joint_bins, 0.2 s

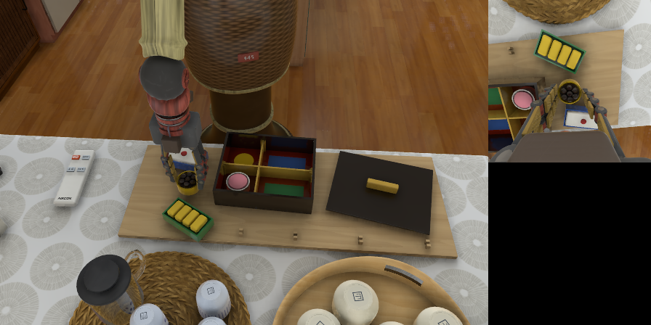R joints 22 34 36 82 0 28 -2, 572 -218 73, 0 0 -100, -34 -94 0, 53. Torso joints 264. Camera 1172 -175 792, -64 9 -76, 19 98 -4

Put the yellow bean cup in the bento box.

125 111 127 140 128 135 131 94 128
